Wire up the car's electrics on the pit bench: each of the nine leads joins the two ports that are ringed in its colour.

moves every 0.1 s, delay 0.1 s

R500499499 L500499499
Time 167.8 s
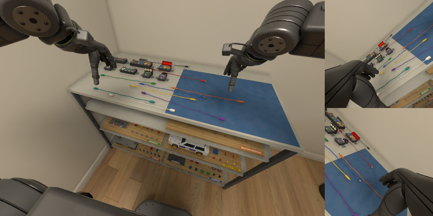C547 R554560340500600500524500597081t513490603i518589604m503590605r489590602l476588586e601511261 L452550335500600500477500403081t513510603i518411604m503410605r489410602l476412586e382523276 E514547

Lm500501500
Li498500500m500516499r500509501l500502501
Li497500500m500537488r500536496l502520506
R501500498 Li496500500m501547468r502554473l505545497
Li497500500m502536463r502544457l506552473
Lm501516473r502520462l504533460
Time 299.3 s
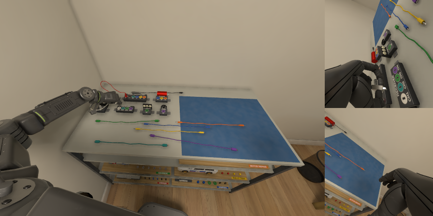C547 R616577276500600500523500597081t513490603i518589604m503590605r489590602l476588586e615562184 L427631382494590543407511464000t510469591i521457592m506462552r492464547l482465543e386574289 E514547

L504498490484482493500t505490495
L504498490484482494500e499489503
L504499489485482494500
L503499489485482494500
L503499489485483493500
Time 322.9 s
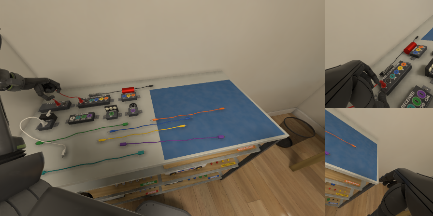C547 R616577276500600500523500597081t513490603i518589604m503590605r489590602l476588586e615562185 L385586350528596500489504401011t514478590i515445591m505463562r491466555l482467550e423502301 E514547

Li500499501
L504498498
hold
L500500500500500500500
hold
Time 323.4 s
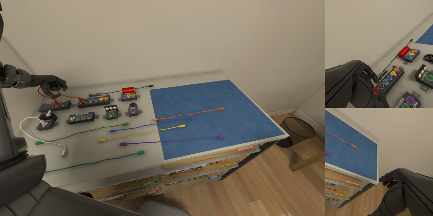C547 R616577276500600500523500597081t513490603i518589604m503590605r489590602l476588586e615562184 L391584349527596500488503401012t514477590i515444592m505463562r491466555l482467551e427500300 E514547

Ll501500500
B499501496
B498503487
B495506472
B493509458
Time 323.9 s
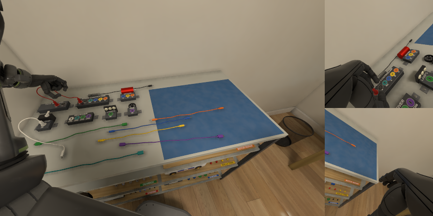C547 R616577276500600500523500597081t513490603i518589604m503590605r489590602l476588586e615562184 L391584349527596500488503401012t514477590i515444592m505463562r491466555l482467550e427500300 E514547

B490513445
B489515436
B488516429
B488517426
B487517426
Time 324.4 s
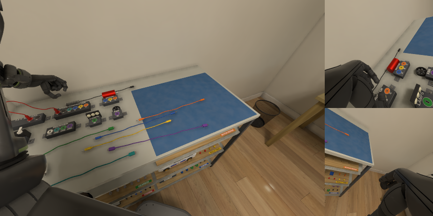C547 R616577276500600500523500597081t513490603i518589604m503590605r489590602l476588586e615562185 L391584349527596500488503401012t514477590i515444592m505463562r491466555l482467550e427500301 E514547

B488516430
B489515437
B491513446
B493510458
B495506472
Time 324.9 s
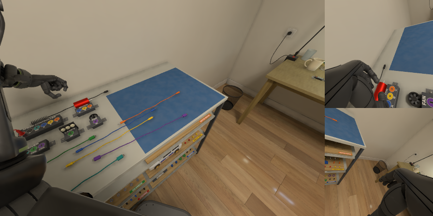C547 R616577276500600500523500597081t513490603i518589604m503590605r489590602l476588586e615562183 L391584350527596500488503401012t514477590i515444592m505463562r491466555l482467550e428500301 E514547

B497503487
hold
hold
hold
hold
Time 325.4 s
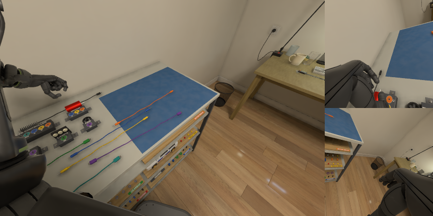C547 R616577276500600500523500597081t513490603i518589604m503590605r489590602l476588586e615562185 L391584349527596500488503401012t514477590i515444592m505463562r491466555l482467550e427500300 E514547

hold
E505500
E526499
E558498
E591497
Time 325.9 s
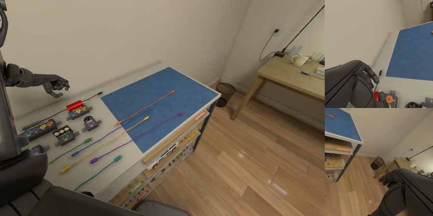C547 R619577265500600500532500595081t513490603i518589604m503590605r489590602l476588586e611562174 L402584358527596497480503402012t514477590i515444592m505463562r491466555l482467550e433500306 E519547

E612497
E615497
E598497
E566498
hold
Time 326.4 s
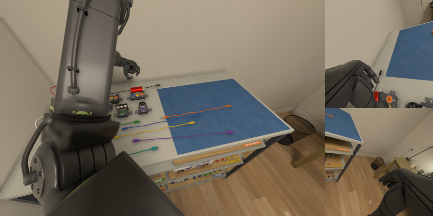C546 R620577198500600500576500565081t513490603i518589604m503590605r489590602l476588586e566563124 L480584388522596484433503426012t514477590i515444592m505463562r491466555l482467550e481501328 E549546

hold
hold
hold
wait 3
L497498501
L492494507500501498500e488500504
